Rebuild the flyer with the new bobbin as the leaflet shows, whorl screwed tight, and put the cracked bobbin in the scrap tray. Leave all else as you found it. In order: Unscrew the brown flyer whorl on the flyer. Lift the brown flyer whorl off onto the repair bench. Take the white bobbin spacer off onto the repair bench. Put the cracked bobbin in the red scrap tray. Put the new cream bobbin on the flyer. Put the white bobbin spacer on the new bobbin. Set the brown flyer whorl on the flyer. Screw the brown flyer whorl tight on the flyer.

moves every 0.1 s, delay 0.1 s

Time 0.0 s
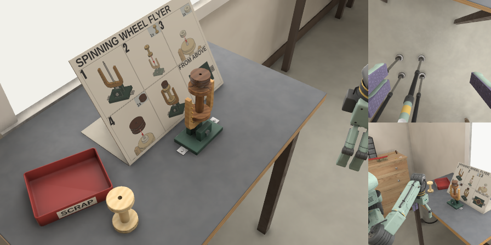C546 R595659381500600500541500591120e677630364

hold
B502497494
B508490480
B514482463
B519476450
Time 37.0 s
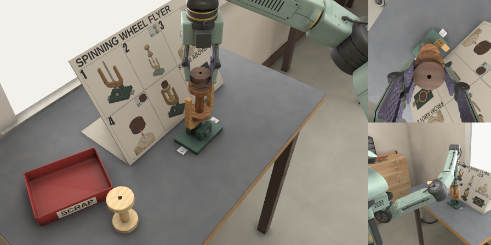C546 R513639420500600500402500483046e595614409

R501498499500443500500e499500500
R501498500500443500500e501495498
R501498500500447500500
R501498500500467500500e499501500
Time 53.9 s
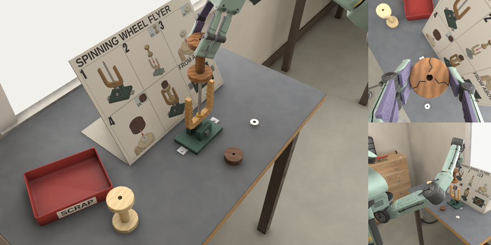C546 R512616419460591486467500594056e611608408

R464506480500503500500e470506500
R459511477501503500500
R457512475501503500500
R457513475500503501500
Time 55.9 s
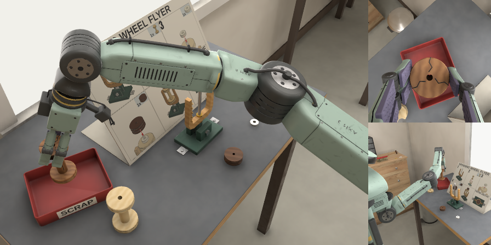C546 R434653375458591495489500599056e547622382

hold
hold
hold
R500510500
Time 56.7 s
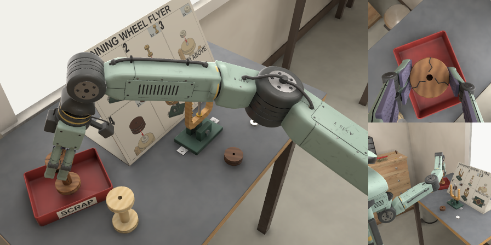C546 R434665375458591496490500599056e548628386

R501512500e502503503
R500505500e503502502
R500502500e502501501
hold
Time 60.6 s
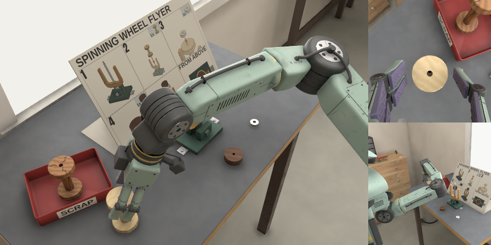C546 R470668354458591495489500599076e573622403

R498505500
R499502500
hold
R500500500
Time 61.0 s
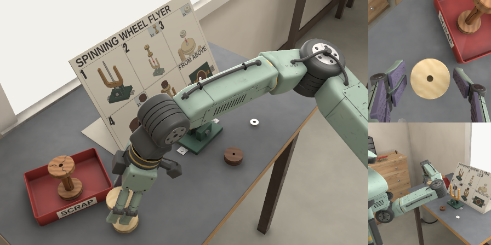C546 R469670354458591495489500599076e572624403

R500500500500500500460
R500499500500500500460
R500500500500500500460
R500500500500500500460
R500500500500500500460
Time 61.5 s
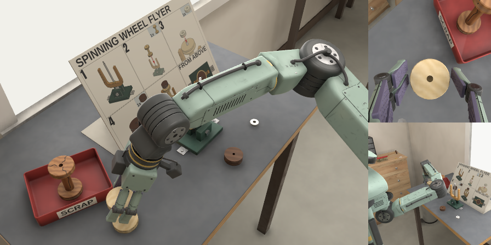C546 R469670354458591495489500599066e572624403

R500500500500500500460
R500500500500500500490
R500500500500500500490
R500500500500500500490
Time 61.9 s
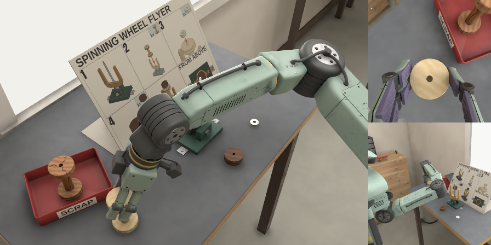C546 R469670354458591495489500599056e572624403

hold
hold
hold
hold
R500489500
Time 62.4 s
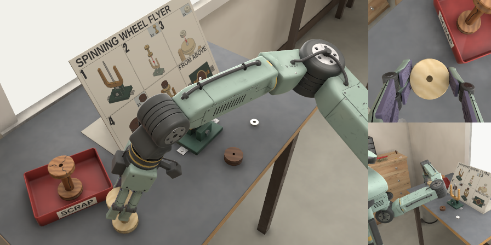C546 R469670354458591495489500599056e572624403

R500476500500499500500
R500461500500498500500e501482494
R500452500500498500500e501478492
R501447501500497500500e496486492
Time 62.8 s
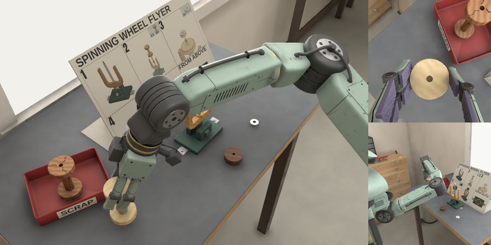C546 R469658354458591494487500599056e572620402

R503446503500497500500e494493494
R506447509500497500500e500487494
R510450516501497500500e509479495
R515455523501497500500e515480498
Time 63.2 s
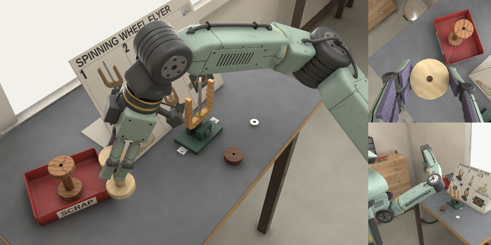C546 R471635357459591492483500598056e571614399

R519460530500497500500e518486503
R522468536500497500500e521493507
R525474540500496500500e523497509
R527481542500496500500e525501511
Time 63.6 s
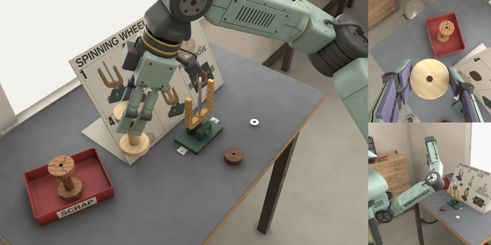C546 R480619370459591491478500598056e579608400

R528485544500497500500e525503511
R530490546500498500500e525506512
R529494545500498499500e524506510
R529497545500497499500e523506509
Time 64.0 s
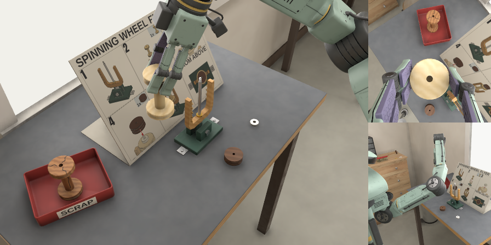C546 R492614389459590488473500596056e590610405

R530498546500497499500e523506508
R530499545500497500500e522508508
R529500545501498500500e520507507
R525504539501498500500e516508506
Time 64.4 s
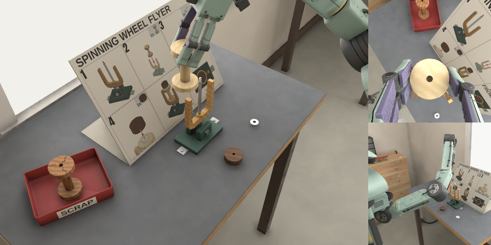C546 R505613408460590486469501595056e600613409

R520507531e513508505
R512510519e509507504
R504510507e505506503
R501507501e502503502
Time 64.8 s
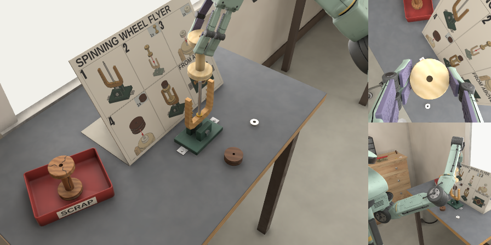C546 R512616419460590486467500595056e606616411

Re500501501
hold
hold
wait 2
R500500500
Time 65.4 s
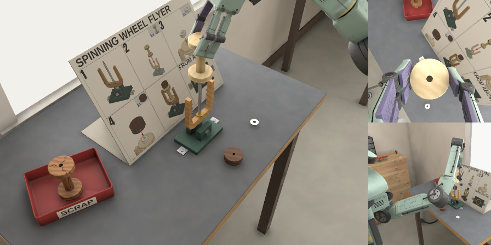C546 R513617420460591486468500595056e606617412

R500501500
R500503500
R500504500
R500505500
R500505500
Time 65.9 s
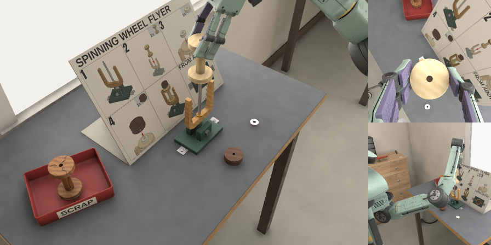C546 R512618420460591487468500595056e607618412

R500505500
R500505500
R500505500
R500505500
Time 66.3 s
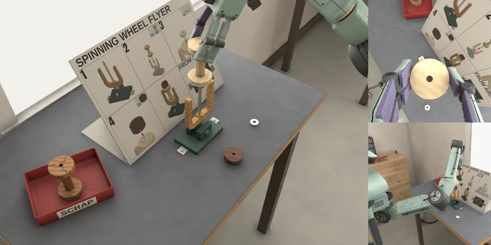C546 R512620420460591486468500595056e607620413

R500505500
R500505500
R500504500
hold
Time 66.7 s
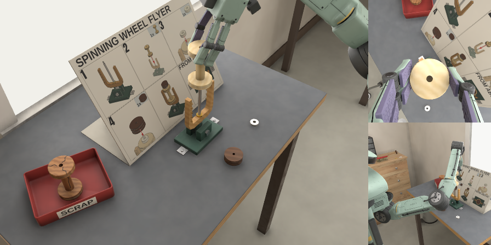C546 R512623419460591487468500595056e608621413

hold
hold
R500509500e504503501
R500520500e508509503
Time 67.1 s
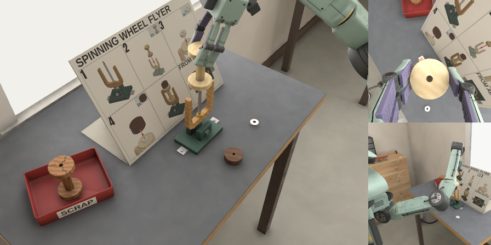C546 R512623419460591487468500595056e608622413

R500528500
R500530500
R501532501
R500531500
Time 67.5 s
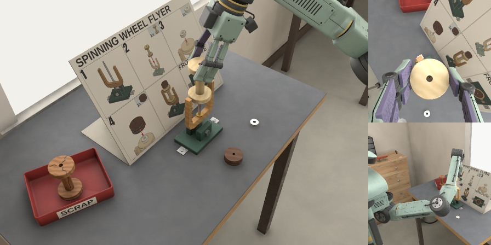C546 R512635420460591487468500595056e611628415

R500528500e507515503
R500524500500499500500e507512502
R500517500
R500512500
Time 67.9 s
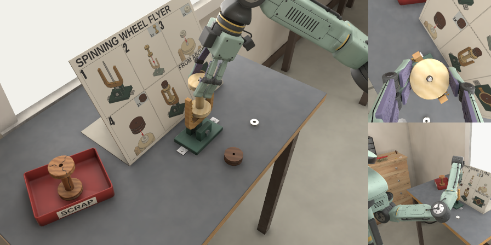C546 R512647420460591486467500594056e615635417

hold
R500502500
hold
hold
R500500500500500500520
